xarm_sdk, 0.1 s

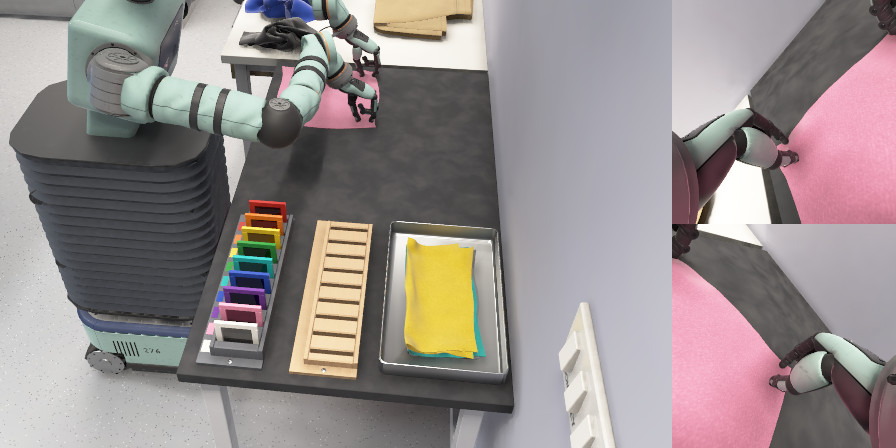R 556 32 13, -1 0 -100, 100 2 -1, 4, tips 13 33 105, 13 62 106, 5 37 62. L 554 225 13, -1 0 -100, -100 -1 1, 4, tips 13 -33 105, 12 -62 106, 5 -37 63. Base. Camera 621 -1311 973, -7 71 -70, 100 9 0
right.set_servo_cartesian([556.4, 32.3, 13.4, -179.1, 0.1, 91.3])
right.set_gripper_position(44)
right.move_thumb(13.0, 32.6, 104.6)
right.move_index(12.6, 62.1, 105.7)
right.move_middle(5.3, 36.7, 62.1)
left.set_servo_cartesian([553.6, 225.2, 13.1, 179.6, 0.0, -89.3])
left.set_gripper_position(45)
left.move_thumb(12.9, -32.6, 105.1)
left.move_index(12.3, -62.0, 105.6)
left.move_middle(5.5, -37.0, 62.6)
base.move(0.0, 0.0, 0.0)

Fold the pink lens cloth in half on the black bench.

right.set_servo_cartesian([556.2, 32.0, 10.7, -178.7, 0.2, 91.2])
right.set_gripper_position(0)
right.move_thumb(13.0, 36.6, 104.6)
right.move_index(12.6, 60.1, 105.6)
right.move_middle(5.2, 36.0, 61.9)
left.set_servo_cartesian([553.4, 225.9, 9.4, 179.1, 0.0, -89.2])
left.set_gripper_position(5)
left.move_thumb(13.0, -38.6, 104.6)
left.move_index(12.5, -60.3, 105.5)
left.move_middle(5.5, -37.0, 62.7)
